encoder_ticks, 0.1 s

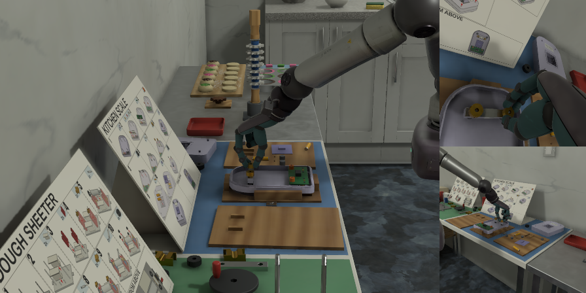R joints -73 55 -66 114 -94 -24 146, 528 145 59, 0 0 -100, 98 -18 0, 9, tips 16 34 124, 24 57 126, 6 59 125, -10 42 56, -22 42 51. Torso joints 638. Base. Camera 60 1636 641, 33 -89 -33, -94 -34 -2
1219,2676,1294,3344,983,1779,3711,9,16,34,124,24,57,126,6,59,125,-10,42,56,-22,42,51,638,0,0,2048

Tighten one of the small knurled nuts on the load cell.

1226,2674,1297,3340,986,1777,3693,0,16,37,124,24,55,125,5,56,124,-11,43,56,-21,42,51,638,0,0,2048
